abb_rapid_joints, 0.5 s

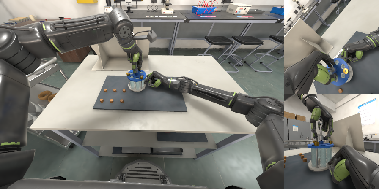R joints 73 40 -91 87 5 16 107, 551 3 876, -2 83 -56, 74 39 55, 0, tips 21 44 81, 17 50 125, 6 43 74, -10 41 66, -22 39 60. L joints 110 25 -95 88 86 -74 49, 540 51 980, -14 4 -99, -95 27 15, 27, tips 15 -26 125, 24 -68 126, 6 -68 125, -10 -40 66, -22 -39 60. Torso joints 308. Base. Head 2 48. Camera 100 3 1275, 67 3 -74, 4 -100 0
T_ROB_R: MoveAbsJ [72.5,39.6,-90.8,86.9,5.5,16.4,107.3], vmax, fine, tool0;
T_ROB_R: g_MoveTo 0.0;
T_ROB_R: Set_thumb [21.3,44.3,80.5];
T_ROB_R: Set_index [16.8,50.5,125.2];
T_ROB_R: Set_middle [6.1,43.3,74.0];
T_ROB_R: Set_ring [-9.9,40.6,65.8];
T_ROB_R: Set_little [-22.3,38.6,60.0];
T_ROB_L: MoveAbsJ [109.6,25.1,-95.3,87.8,86.4,-74.3,49.0], vmax, fine, tool0;
T_ROB_L: g_MoveTo 26.9;
T_ROB_L: Set_thumb [14.8,-26.0,124.7];
T_ROB_L: Set_index [23.9,-67.5,125.8];
T_ROB_L: Set_middle [6.3,-68.1,125.1];
T_ROB_L: Set_ring [-10.0,-40.4,65.9];
T_ROB_L: Set_little [-21.7,-38.9,59.6];
Set_torso [307.7];
Set_base [0.0,0.0,0.0];
Set_head [2.3,48.0];

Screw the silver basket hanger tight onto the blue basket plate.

T_ROB_R: MoveAbsJ [72.4,39.4,-91.2,86.6,5.4,16.3,107.3], vmax, fine, tool0;
T_ROB_R: g_MoveTo 0.3;
T_ROB_R: Set_thumb [21.2,44.6,80.5];
T_ROB_R: Set_index [16.7,51.9,125.3];
T_ROB_R: Set_middle [6.1,43.3,73.9];
T_ROB_R: Set_ring [-10.0,39.8,66.3];
T_ROB_R: Set_little [-22.2,38.7,60.6];
T_ROB_L: MoveAbsJ [114.1,9.4,-103.2,75.1,88.5,-99.5,111.5], vmax, fine, tool0;
T_ROB_L: g_MoveTo 27.2;
T_ROB_L: Set_thumb [14.6,-26.1,124.7];
T_ROB_L: Set_middle [6.3,-68.5,125.2];
T_ROB_L: Set_little [-21.4,-38.7,59.6];
Set_base [0.0,-0.1,0.0];
